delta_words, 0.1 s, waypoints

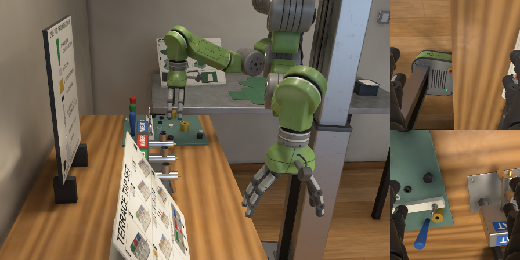R -48 477 1313, 0 100 0, -2 0 -100, 126, tips 18 -74 147, 18 74 147, -18 74 147, -18 -74 147. L 204 451 673, 0 100 0, -100 0 -7, 126, tips 18 74 147, 18 -74 147, -18 -74 147, -18 74 147. Base. Camera 648, 2 39 92, 100 -4 0

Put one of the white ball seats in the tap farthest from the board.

R down 9 away 1 tipaway 0 L down 8 away 1 tipaway 0 B500500500
